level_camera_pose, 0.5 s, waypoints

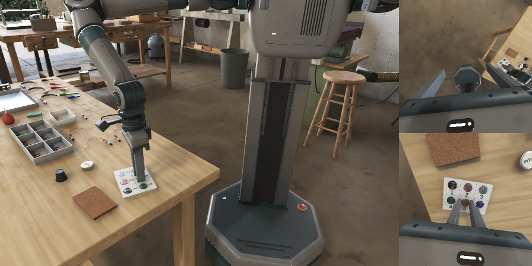R -182 509 687, 0 100 0, -45 0 89, 25. L 161 13 419, 0 100 0, -99 0 17, 128. Camera 528, 0 47 88, 100 -1 0
R454627422500600500455500589025 L540503355500600500401500517128

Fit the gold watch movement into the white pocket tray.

R454627422500600500456500590040
